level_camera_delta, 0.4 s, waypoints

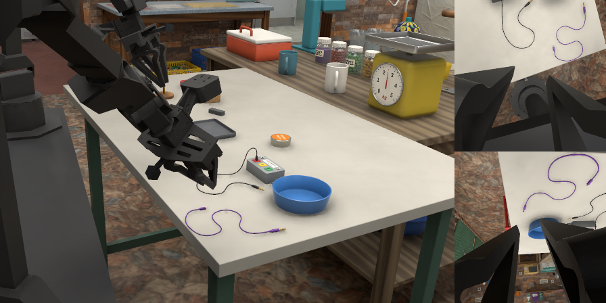R -21 354 736, 48 79 39, -70 8 71, 22. L -122 258 982, 39 92 -6, -8 -3 -100, 33. Camera 494, 1 38 92, 100 -3 0

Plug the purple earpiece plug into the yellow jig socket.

R511489437502493498500 L547584443510466491500
